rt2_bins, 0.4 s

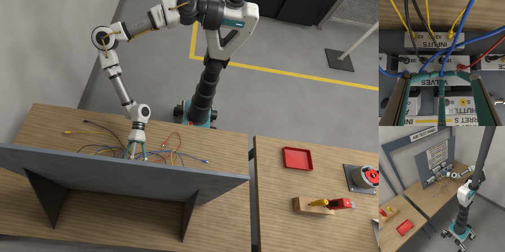R 690 -346 970, 96 4 -28, 10 87 48, 18, tips 0 -16 200, 13 7 199, -14 8 199. Base. Camera 907 -191 1964, -45 7 -89, -10 99 13

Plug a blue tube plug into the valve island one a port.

0 114 128 120 128 128 128 227 128 129 128 127 128 128 128 128 128 128 128 128
